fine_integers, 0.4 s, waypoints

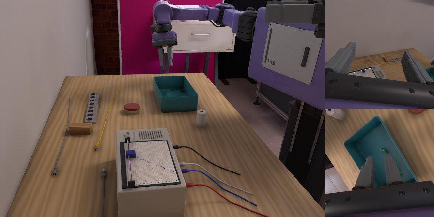R 337 -413 950, 7 38 -92, 77 -61 -20, 24. L 429 197 1234, 71 -70 -7, -71 -71 -2, 94. Base. Camera 859 616 1297, -40 -81 -43, -90 43 3
33735,-41321,94998,-25399,-11681,-3250,2350,42885,19655,123357,18296,-7792,17221,9400,0,0,0

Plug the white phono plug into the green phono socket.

39911,-38168,90972,-30384,-9690,609,2350,42920,19672,123354,18289,-7794,17215,9400,-12,0,4
